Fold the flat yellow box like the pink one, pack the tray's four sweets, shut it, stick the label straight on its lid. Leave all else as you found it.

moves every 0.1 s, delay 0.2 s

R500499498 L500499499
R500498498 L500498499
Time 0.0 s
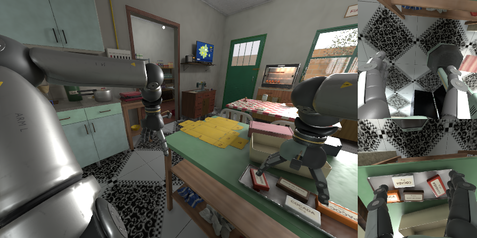C522 R581579321500600500432500573126t500425645i523574647m500574647r477574647e573503243 L470573363500600499568500427126t500576645i523426647m500426647r477426647e416495310 E547521

R500495499e499497502 L500494498e501495501
R500490499e500491502 L500489498e501490501
R500485498e500487502 L500485498e501486502
R500481498e499483502 L500481499e501482502
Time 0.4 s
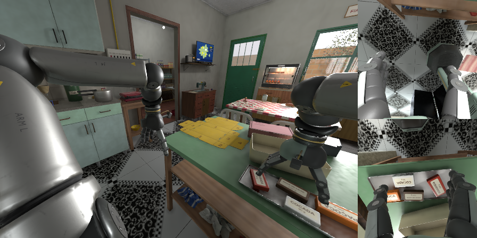C522 R581579321500600500432500573126t500425645i523574647m500574647r477574647e573503243 L470573363500600499568499427126t500576645i523426647m500426647r477426647e416495310 E547521

R500478499e498480502 L500477499e502479501
R500474499e496478502 L500474499e503477500
R500473498e496479502 L500474498e503477499
R499476498e498480502 L500476498e502479500
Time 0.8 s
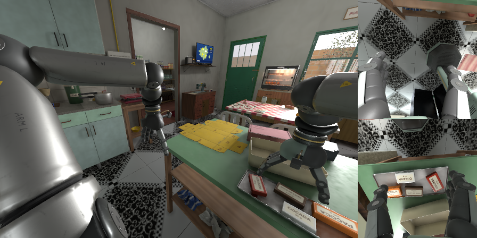C522 R581578321500600500432500573126t500425645i523574647m500574647r477574647e573504243 L470572363500600499568499427126t500576645i523426647m500426647r477426647e416496310 E547521

R499479498e499481502 L500479499e501480502
R500480499e499481502 L500479499e501480502
R500479499e499481502 L499479499e501480501
R500479498e500481502 L500479498e501480501
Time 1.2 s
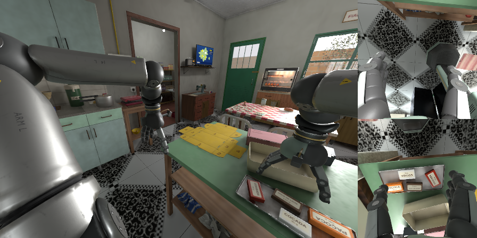C522 R581577321500600500432500573126t500425645i523574647m500574647r477574647e572502243 L470571363500600499568499427126t500576645i523426647m500426647r477426647e416494309 E547521

R500479498e500481502 L500478498e501479502
R500478498e499480502 L500477498e501479502
R500479498e499480502 L500479499e501480502
R500478499e498480502 L500478499e502479501
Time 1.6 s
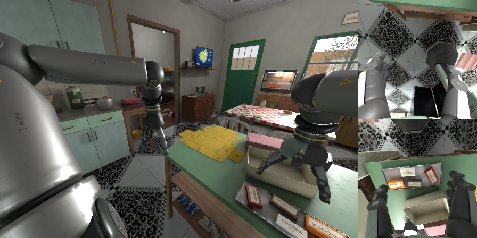C522 R581577321500600500432500573126t500425645i523574647m500574647r477574647e572502243 L470571363500600499568499427126t500576645i523426647m500426647r477426647e416494309 E547521

R500479499e499481502 L500479498e501480501
R500480498e500481502 L500480498e501481502
R500480498e500481502 L500479499e501480502
R500479498e499481502 L500479498e501480501
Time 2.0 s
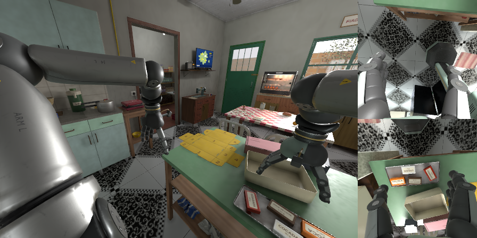C522 R581577321500600500432500573126t500425645i523574647m500574647r477574647e572502243 L470571363500600499568499427126t500576645i523426647m500426647r477426647e416494309 E547521

R500478498e499481502 L500478498e501479501
R500479498e499481502 L499479498e501480502
R500479498e499480502 L500478499e502479502
R499478498e499480502 L500478499e502479502
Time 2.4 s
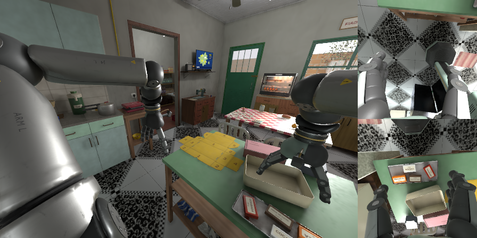C522 R581577321500600500432500573126t500425645i523574647m500574647r477574647e572502243 L470571363500600499568499427126t500576645i523426647m500426647r477426647e416494309 E547521

R499478498e499480502 L500478498e501479501
R500479498e499481502 L500479498e501479501
R500479498e499481502 L500479498e501479502
R500481499e500481502 L500481498e500480503
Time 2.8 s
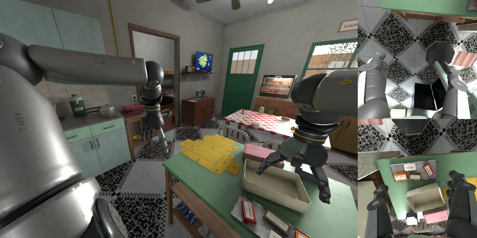C522 R581577321500600500432500573126t500425645i523574647m500574647r477574647e572503243 L470571363500600499568499427126t500576645i523426647m500426647r477426647e416495309 E547521

R500485499e503483502 L500485498e499483505
R500490498e502489502 L500490499e500489504
L500494499
hold
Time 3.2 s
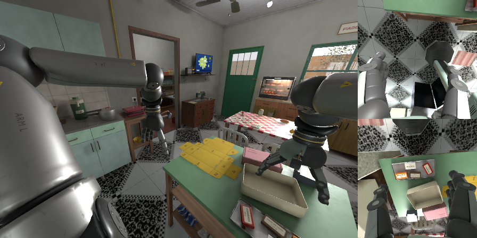C522 R581579321500600500432500573126t500425645i523574647m500574647r477574647e573504243 L470573363500600499568499427126t500576645i523426647m500426647r477426647e416496310 E547521

hold
R500498498
hold
hold
E488510
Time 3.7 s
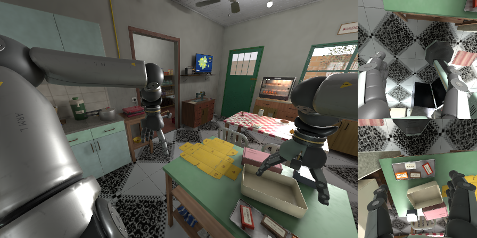C522 R581579321500600500432500573126t500425645i523574647m500574647r477574647e573503243 L470573363500600499568499427126t500576645i523426647m500426647r477426647e416495310 E547521

E462531
E430558
E407576
E402580
E419566
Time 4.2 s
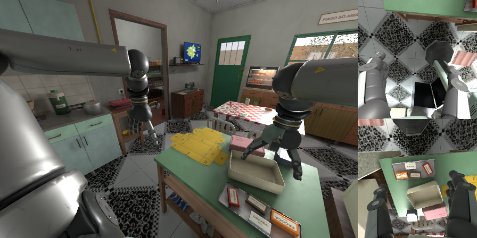C531 R563575335500600500420500559126t500425645i523574647m500574647r477574647e569500257 L446570357500600499580499441126t500576645i523426647m500426647r477426647e402491295 E537530

hold
hold
hold
hold
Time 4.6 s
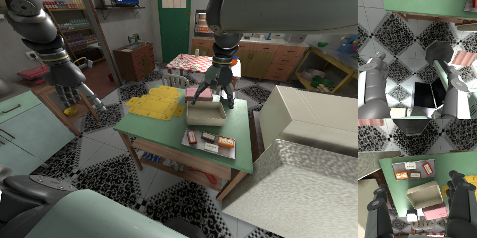C546 R526570354500600500405500531126t500425645i523574647m500574647r477574647e556494282 L408564337500600499595499469126t500576645i523426647m500426647r477426647e386486264 E518545

hold
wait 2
B500501500
B501505500
B502511500
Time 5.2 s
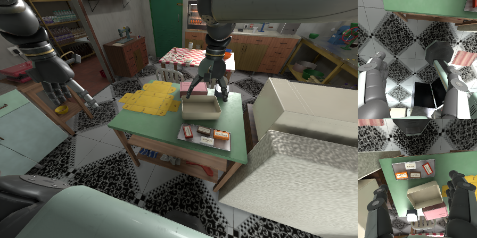C546 R524570355500600500404500529126t500425645i523574647m500574647r477574647e555494283 L406564336500600499596499471126t500576645i523426647m500426647r477426647e385486263 E517546

B503518500
B504526500
B505533500
B506539500
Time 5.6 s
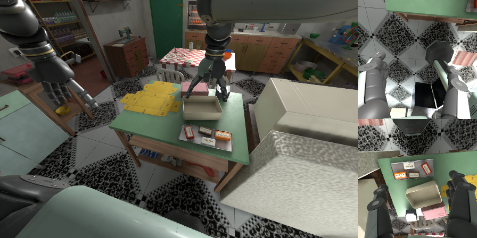C546 R523570355500600500404500529126t500425645i523574647m500574647r477574647e554494284 L406564336500600499596500471126t500576645i523426647m500426647r477426647e384486264 E517546

B507543500
B507549500
B508553500
B509556501
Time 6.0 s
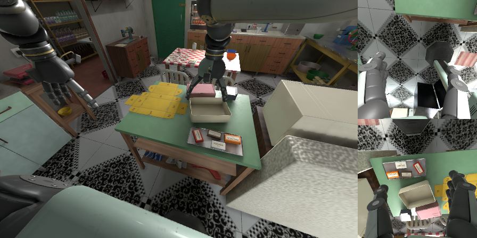C546 R524570355500600500404500529126t500425645i523574647m500574647r477574647e552494284 L406564336500600499596500471126t500576645i523426647m500426647r477426647e382486264 E517546

B509559501
B509561500
B510562500
B510563500
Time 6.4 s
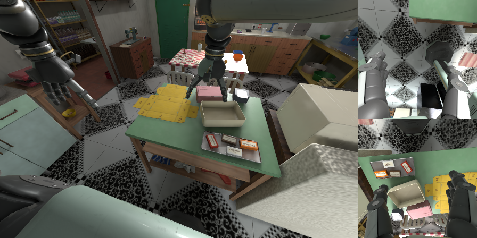C546 R524570355500600500404500529126t500425645i523574647m500574647r477574647e555494283 L406564336500600499596500471126t500576645i523426647m500426647r477426647e385486263 E517546

B509562500
B509561500
B509558501
B509555501
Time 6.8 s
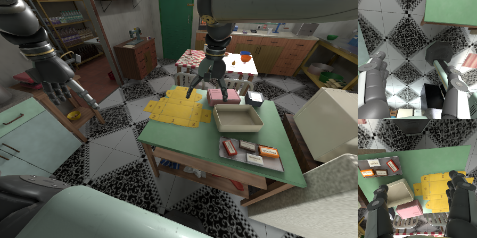C546 R524570355500600500404500529126t500425645i523574647m500574647r477574647e555494283 L406564336500600499596500471126t500576645i523426647m500426647r477426647e385486263 E517546

B508550500
B507545500
B506541500
B506535500
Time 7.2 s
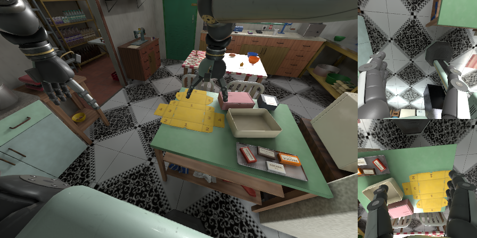C546 R524570354500600500404500529126t500425645i523574647m500574647r477574647e554494283 L407564335500600499596499471126t500576645i523426647m500426647r477426647e384486263 E517546

B505530500
B504523500
B502516500
B501509500
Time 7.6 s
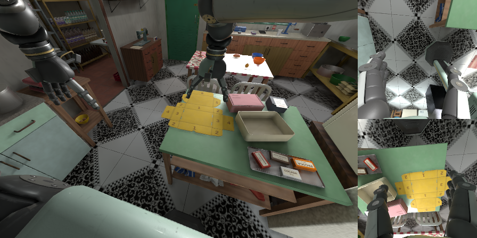C546 R524570354500600500404500529126t500425645i523574647m500574647r477574647e556494283 L407564335500600499596499471126t500576645i523426647m500426647r477426647e386486263 E517546

hold
hold
hold
hold
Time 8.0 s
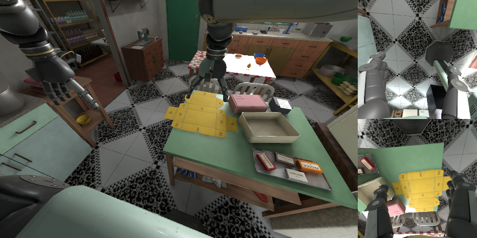C546 R524570354500600500404500529126t500425645i523574647m500574647r477574647e556494283 L407564335500600499596499471126t500576645i523426647m500426647r477426647e386486263 E517546

hold
hold
hold
hold
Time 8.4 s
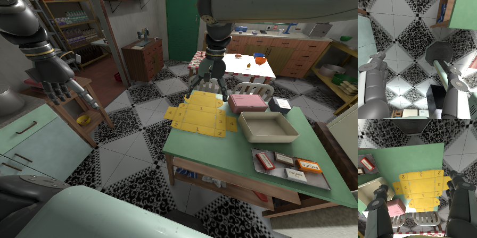C546 R524570355500600500404500529126t500425645i523574647m500574647r477574647e555494283 L406564336500600499596499471126t500576645i523426647m500426647r477426647e385486263 E517546

E498500
E484503
E460507
E438511
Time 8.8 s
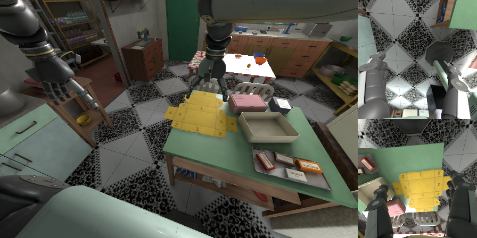C546 R523570355500600500404500529126t500425645i523574647m500574647r477574647e555494283 L406564335500600499596500471126t500576645i523426647m500426647r477426647e385486262 E517546

E434511
E451508
hold
hold
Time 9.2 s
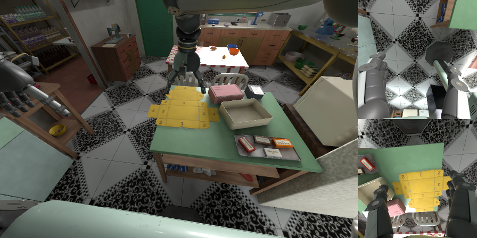C548 R498569358500600500400500509126t500425645i523574647m500574647r477574647e543493295 L387563315500600499600499491126t500576645i523426647m500426647r477426647e381485240 E505548

hold
hold
hold
hold
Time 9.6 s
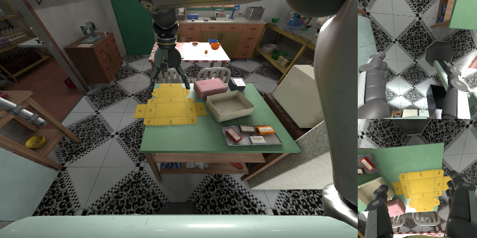C549 R486569358500600500400500499126t500425645i523574647m500574647r477574647e537493299 L379563305501600499600499501126t500576645i523426647m500426647r477426647e381485229 E500549

R507519507502501501500t500501500i500499500m500499500r500499500 L512511511t500499500i500502500m500502500r500502500
R513538516504502501500t500505500i500495500m500495500r500495500 L523524523t500495500i500505500m500505500r500505500
R517547521504502502500t500508500i500492500m500492500r500492500 L529530529t500492500i500508500m500508500r500508500
R516546521504503502500t500510500i500490500m500490500r500490500 L528529529t500490500i500509500m500509500r500510500
R516545518504503502500t500510500i500490500m500490500r500490500 L528528527t500490500i500510500m500510500r500510500
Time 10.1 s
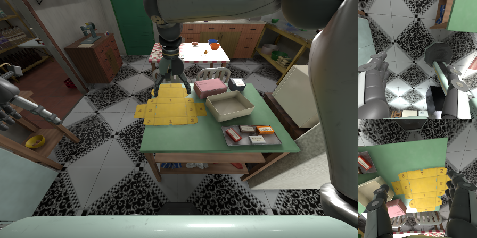C549 R490582364499600504400499501121t500429645i523569647m500569647r477569647e544499306 L387572313500600498600500501122t500571645i523431647m500431647r477431647e379487239 E500549

R515544517505502502500t500508500i500490500m500490500r500490500e515523516 L527528525t500491500i500511500m500511500r500510500e495512539
R515544517505502502500t500507499i500489499m500489499r500489499e513523514 L527527525t500493500i500511500m500511500r500510500e495516541
R515545518505503502500t500506499i500489499m500489499r500489499 L525526525501500499500t500494500i500511500m500511500r500511500
R516545520505503502500t500506500i500489500m500489500r500489500 L516516516t500494500i500511500m500511500r500511500
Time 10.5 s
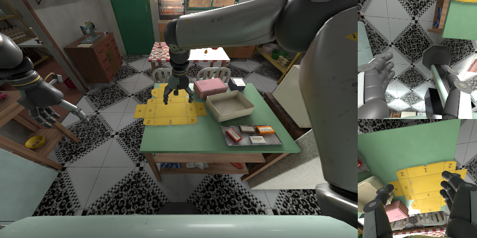C549 R496602373496599510400496505098t500439646i523556647m500556647r477556647e551509313 L398584325500600498600500500099t500560646i523444647m500444647r477444647e377491255 E500549

R516545520505502502500t500507499i500489500m500489500r500489500 L507505505t500493500i500511500m500511500r500511500
R515543518505502502500t500508499i500489500m500489500r500489500 Lt500492499i500511500m500511500r500511500
R515544517505503502500t500509500i500489500m500489500r500489500e509536512 Lt500491499i500512500m500512500r500512500
R516544518505503502500t500510500i500489500m500489500r500489500e508538511 Lt500490500i500512500m500512500r500512500
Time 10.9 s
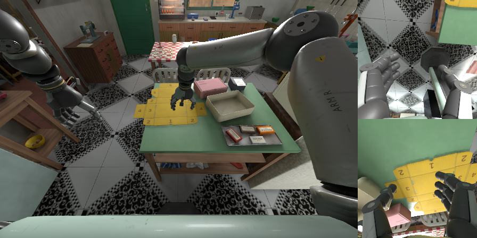C549 R501620380494599516401493508081t500445645i523544646m500544646r477544646e554519317 L402589329500600498600500500082t500555646i523456647m500456647r477455647e378492261 E500549

R515542518504502502500t500510500i500488500m500488500r500488500e508540509 Lt500490500i500512500m500512500r500512500
R510526511503501501500t500510500i500488500m500488500r500488500e505529506 Lt500490500i500511500m500511500r500512500
R504507503t500510500i500495500m500495500r500495500 Lt500490500i500505500m500505500r500505500
Rt500511500i500495500m500495500r500495500 Lt500490500i500505500m500505500r500505500
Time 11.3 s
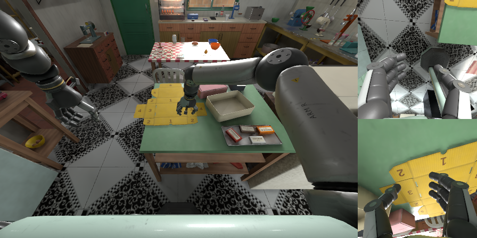C549 R507639389493597522401490512054t500457645i523529647m500529647r477529647e559537322 L402589329501600499600499500055t500543645i523471647m500471647r477471647e378492260 E500549

Rt500512500 Lt500489500
Rt500508500i500500501m500500501r500500501 Lt500488500
Rt500506499i500496499m500496499r500496499 Lt500494499i500504499m500504499r500504499
R502499499t500501500i500499500m500499500r500499500 L502498499t500499500i500500499m500500499r500500499
